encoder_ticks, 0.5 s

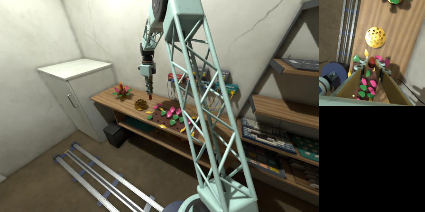R joints 1 38 83 0 61 -48, 884 -24 217, -2 -1 -100, 72 -69 -1, 26. Torso joints 18. Base. Head -20 37. Camera 62 181 682, 75 -27 -60, -34 -94 0
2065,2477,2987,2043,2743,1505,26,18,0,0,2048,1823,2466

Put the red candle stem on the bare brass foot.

2012,2558,2844,2052,2792,1440,20,18,0,0,2048,1824,2466
